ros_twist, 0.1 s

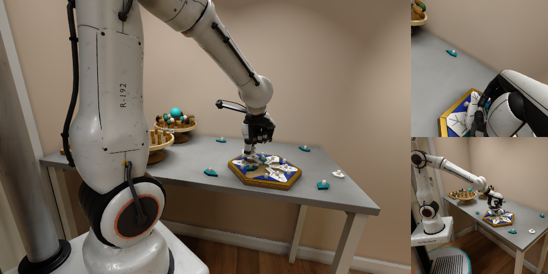R 586 62 69, 5 3 -100, 95 32 6, 0, tips 24 51 155, 26 82 157, 9 62 97, -14 58 86, -31 57 78. Base. Camera -46 -300 361, 68 66 -32, 70 -71 3

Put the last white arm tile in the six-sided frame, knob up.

twist: {linear: {x: -0.158, y: -0.165, z: -0.003}, angular: {x: 0.00, y: 0.02, z: -0.28}}
gripper: {position: 0.000}
thumb: {thumb_x: 0.000, thumb_y: 0.000, thumb_z: 0.000}
index: {index_x: 0.000, index_y: 0.000, index_z: 0.000}
middle: {middle_x: 0.000, middle_y: 0.000, middle_z: 0.000}
ring: {ring_x: 0.000, ring_y: 0.000, ring_z: 0.000}
little: {little_x: 0.000, little_y: 0.000, little_z: 0.000}
cmd_vel: {linear: {x: 0.000, y: 0.000}, angular: {z: 0.00}}
